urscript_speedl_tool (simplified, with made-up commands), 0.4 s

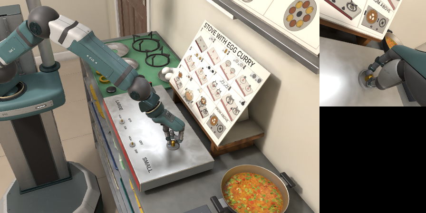R 49 802 791, 0 100 0, 94 0 -35, 0, tips 9 38 125, 23 54 125, 7 45 70. Base. Camera 887, 0 63 77, 100 0 0

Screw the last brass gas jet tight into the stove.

speedl(in_tool([0.000, 0.000, 0.000, 0.00, 0.00, 0.00]), a=5)
rq_move(255)
set_thumb([0.002, 0.009, -0.007])
set_index([-0.003, -0.002, -0.001])
set_middle([0.000, 0.000, 0.000])
set_base([0.000, 0.000, 0.000])
